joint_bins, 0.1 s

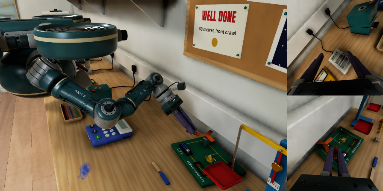R joints 47 41 -35 85 10 -95 -103, 472 -411 94, 40 -59 -70, -86 -50 -8, 11. L joints -28 17 72 134 94 -96 107, 223 323 122, 73 -41 -55, -66 -63 -40, 80. Torso joints 456. Camera 18 -933 537, 40 82 -41, 90 -44 0

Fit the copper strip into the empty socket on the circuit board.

130 126 129 119 124 126 135 1 128 128 128 128 128 128 128 255 128
